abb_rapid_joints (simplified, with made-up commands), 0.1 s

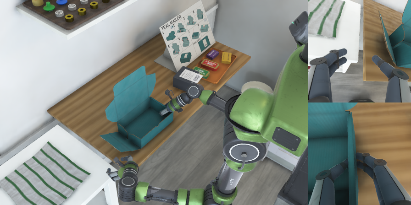R joints -5 6 91 38 -62 74, 639 -124 914, 62 -6 -78, -3 -100 5, 4, tips 0 -24 143, 12 -2 146, -12 -3 145. L joints 30 -2 94 70 -83 40, 571 301 932, 78 -15 -61, -2 -98 21, 60, tips 0 39 146, 12 -38 147, -12 -39 146. Torso joints 716. Base. Camera -121 861 2221, 45 -54 -71, -76 -65 0
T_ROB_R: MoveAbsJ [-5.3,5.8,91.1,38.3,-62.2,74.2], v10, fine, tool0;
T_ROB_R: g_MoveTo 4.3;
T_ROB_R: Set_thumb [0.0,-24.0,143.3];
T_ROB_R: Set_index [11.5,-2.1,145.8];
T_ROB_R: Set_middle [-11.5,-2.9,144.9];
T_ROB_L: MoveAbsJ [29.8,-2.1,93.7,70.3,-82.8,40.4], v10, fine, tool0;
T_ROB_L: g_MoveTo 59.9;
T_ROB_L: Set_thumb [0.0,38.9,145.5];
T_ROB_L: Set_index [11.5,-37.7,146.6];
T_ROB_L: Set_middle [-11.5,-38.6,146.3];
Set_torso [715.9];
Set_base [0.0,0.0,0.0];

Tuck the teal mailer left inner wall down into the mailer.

T_ROB_R: MoveAbsJ [-5.4,5.9,90.5,38.1,-62.1,74.1], v40, fine, tool0;
T_ROB_R: g_MoveTo 0.0;
T_ROB_R: Set_thumb [0.0,-14.1,140.4];
T_ROB_R: Set_index [11.5,-10.6,141.8];
T_ROB_R: Set_middle [-11.5,-13.3,139.0];
T_ROB_L: MoveAbsJ [28.3,1.8,89.7,71.7,-82.3,42.8], v200, fine, tool0;
T_ROB_L: g_MoveTo 60.2;
T_ROB_L: Set_thumb [0.0,39.1,145.6];
T_ROB_L: Set_index [11.5,-38.0,146.7];
T_ROB_L: Set_middle [-11.5,-39.0,146.4];
Set_base [-0.1,0.0,0.0];
